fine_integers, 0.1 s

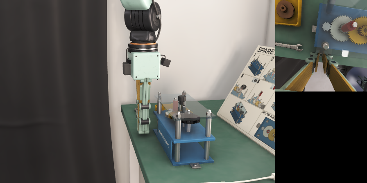R 709 -518 31, 0 0 -100, -100 1 0, 12. Base. Camera -143 -348 370, 95 -17 -25, -18 -98 0
70873,-51812,3132,22083,-22341,38,1197,0,0,0

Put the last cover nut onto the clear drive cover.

70857,-51797,6835,23128,-21223,-20,0,5,-3,1
